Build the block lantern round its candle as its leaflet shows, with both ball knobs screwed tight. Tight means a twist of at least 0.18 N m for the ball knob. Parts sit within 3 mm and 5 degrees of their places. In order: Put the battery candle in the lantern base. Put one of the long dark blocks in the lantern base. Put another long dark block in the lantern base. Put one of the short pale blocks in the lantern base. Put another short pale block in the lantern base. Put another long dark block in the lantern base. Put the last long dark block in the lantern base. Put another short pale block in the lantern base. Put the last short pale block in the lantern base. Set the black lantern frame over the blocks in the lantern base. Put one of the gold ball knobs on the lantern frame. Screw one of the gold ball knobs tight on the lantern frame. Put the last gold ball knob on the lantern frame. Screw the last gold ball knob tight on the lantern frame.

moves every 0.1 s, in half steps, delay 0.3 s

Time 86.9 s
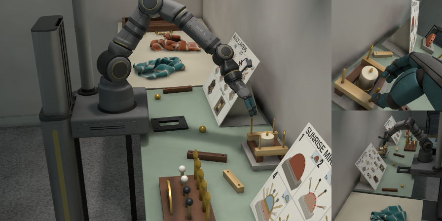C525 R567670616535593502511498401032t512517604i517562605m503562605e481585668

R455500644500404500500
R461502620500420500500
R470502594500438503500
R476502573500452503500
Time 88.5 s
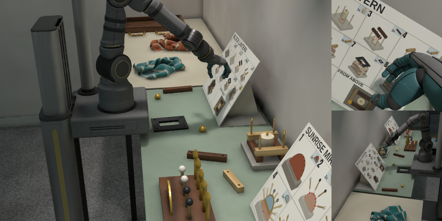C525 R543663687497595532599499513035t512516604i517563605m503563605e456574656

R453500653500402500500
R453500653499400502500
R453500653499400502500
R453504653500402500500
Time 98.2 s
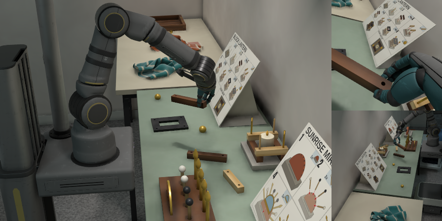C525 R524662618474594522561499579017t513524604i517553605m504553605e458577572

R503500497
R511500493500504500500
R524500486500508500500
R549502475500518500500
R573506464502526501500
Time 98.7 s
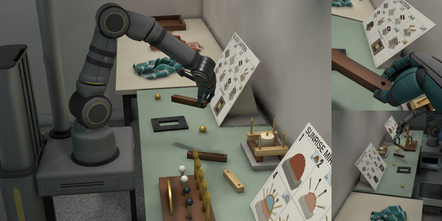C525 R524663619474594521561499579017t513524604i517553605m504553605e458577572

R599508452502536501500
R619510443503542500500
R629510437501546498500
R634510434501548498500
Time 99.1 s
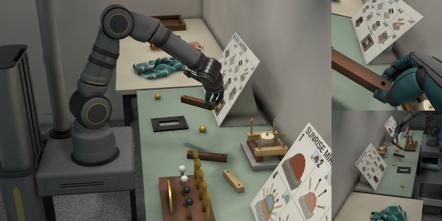C525 R533663614476594524570499572017t513524604i517553605m504553605e461579573

R633510436501548498500
R633510436501548498500
R633510436501550498500
R630510436501548498500e566564510
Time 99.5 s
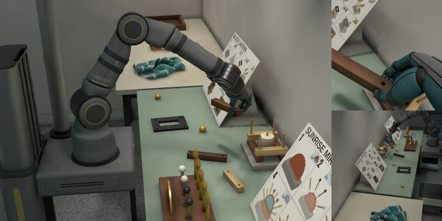C525 R553665606482594530584499554017t513524604i517553605m504553605e472584575

R619508443501544498500
R602506452501538498500
R576504464501528498500
R550502477500520497500
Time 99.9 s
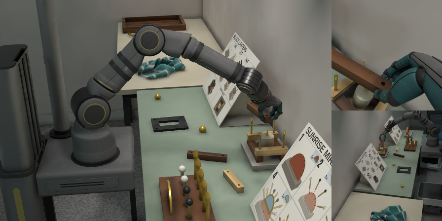C525 R576667595491594534596499528017t513524604i517553605m504553605e484594576

R527500486
hold
hold
R500500500
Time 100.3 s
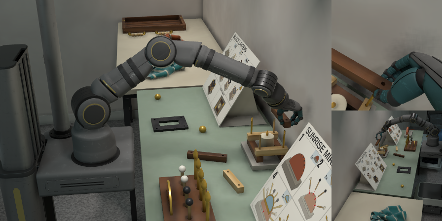C525 R591668588498594535600499509017t513524604i517553605m504553605e491603577

hold
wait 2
R493506505494500501500
R486516511487502500500
R484522513486502499500
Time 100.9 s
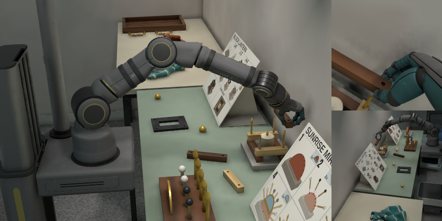C525 R592668587499594535600498508017t513524604i517553605m504553605e492604577

R488522508490500500500
R496516502497500500500
R500512497502500501500
R501510496507500501500
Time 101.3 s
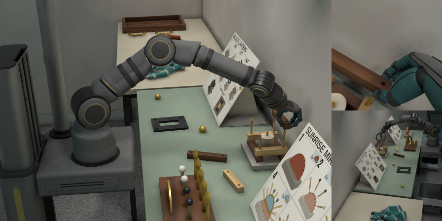C525 R590670589500595530600498507017t513524604i517553605m504553605e490603579

R500508497507500501500
hold
Rm500493498
hold
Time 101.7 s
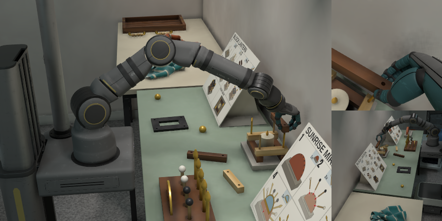C525 R590673589499596529600498507017t513524604i517553605m504553605e491603579

hold
R500510497507500501500
R499520494512500502500
R499538494512500502500
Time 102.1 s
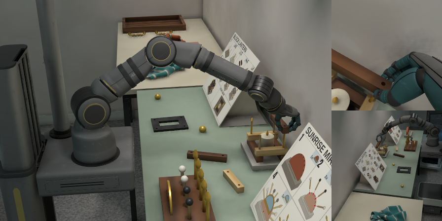C525 R590674589499595532600498507017t512524604i517553605m503554605e491604578

R500550497509502502500
R498558499
R500554497503500500500
R500544497503500500500
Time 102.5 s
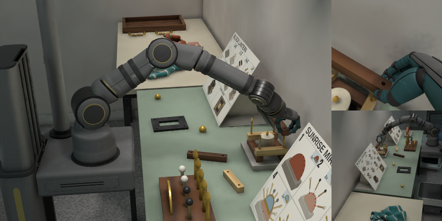C525 R590676589499593536600499507017t512524604i517553605m503554606e492605576

R500530497504500498500t501515495i500490496m500495498
R498516499t500505499i500497499m500498499
Rt500499500i500501500m500501500
Rt500499500i500501500m500501500
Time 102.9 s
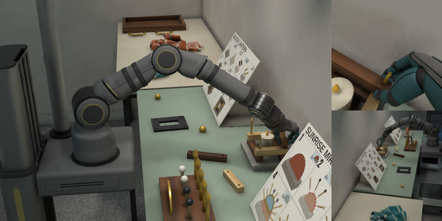C525 R590686589498592538600499507017t512524604i517553605m503554606e495609575

Rt500498500i500502500m500502500
Rt500498500i500502500m500502500
Rt500494500i500506500m500506500
Rt500496500i500505500
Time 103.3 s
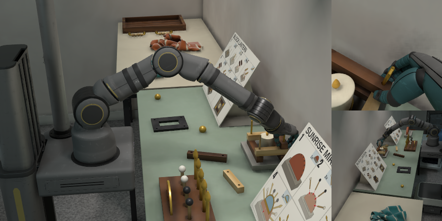C525 R590688589499592539600498506021t512522604i517555605m503556606e496609574

Ri500503500m500503500
Rt501500500m500501499
hold
hold
hold
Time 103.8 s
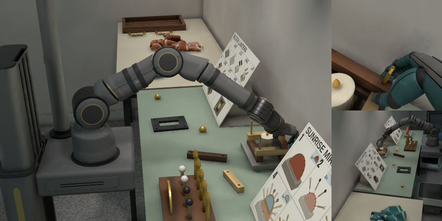C525 R589688589499592539600498506030t512518604i517561605m503561605e496609574

R501486498
R501468498e492490509
R500434500e484476513
R493406502500496500500t500497500i500502500m500502500e474462513
R471384507499478502500
R443382510496456502500t500498500i500502500
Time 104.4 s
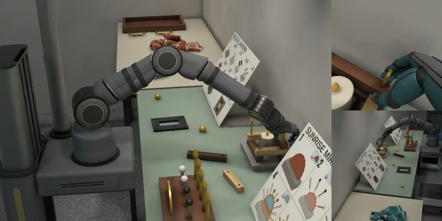C525 R590686588499592539600498506030t513518604i517561605m503561605e495609574

R410412515494432501500
R387450521493414499500
R373482525494402498500
R368496529494398498500
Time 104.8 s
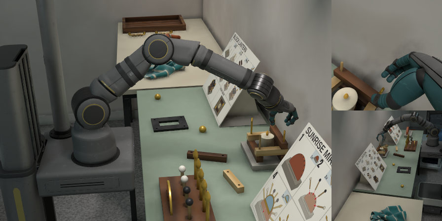C525 R584667590493593537598499521035t513516604i518563606m503563605e490601575

R366514528496398499500
R369536527496400499500e491490505
R389576522497414497500e507508514
R414608520498434499500
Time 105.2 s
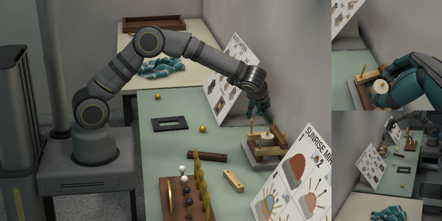C525 R565663593479594527577499564035t513516604i518563606m503563605e484593571

R446628512498458499500
R472624506
R490596500500492500500
R496566499
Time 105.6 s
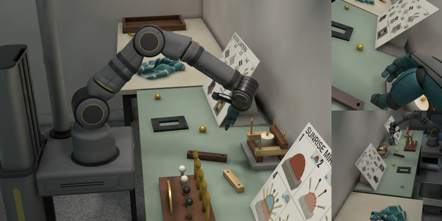C525 R543676597471595510532500595035t513516604i518563606m503563605e484593573

R498534499
hold
R501502498
hold
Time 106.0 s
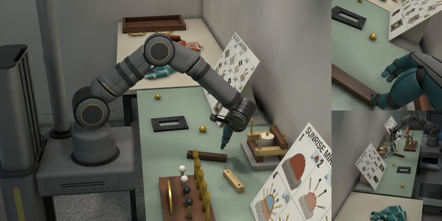C525 R541691598470595508526500597035t513516604i518563606m503563605e490600573

hold
R501510498
R501522498
R500540500
R498550499
R498550499
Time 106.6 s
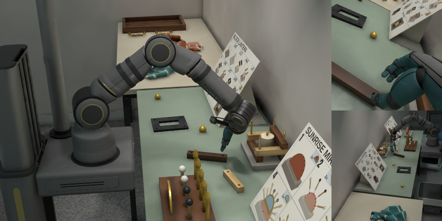C525 R541693598470595508526500597035t513516604i518563606m503563605e491601573

R500540497
R501524498
hold
R500502500
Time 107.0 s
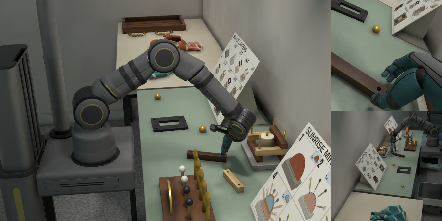C525 R541701598470595508526500597035t513516604i518563606m503563605e493605573

Rt500503500i500497500m500498500
Rt500509500i500491500m500492500
Rt500512500i500487500m500489500
Rt500511500i500491500m500488500
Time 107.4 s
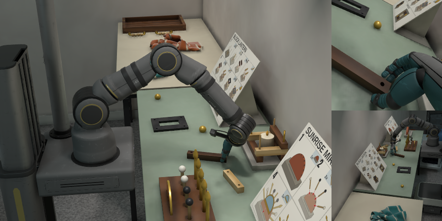C525 R541704598470595508526500597035t513516604i518563606m503563605e495607573

Rt500499500i500498499m500495500
Rt500504498i500495498m501500499
Rt501513496i500491497m501498498
Rt502521493i499487496m501496498
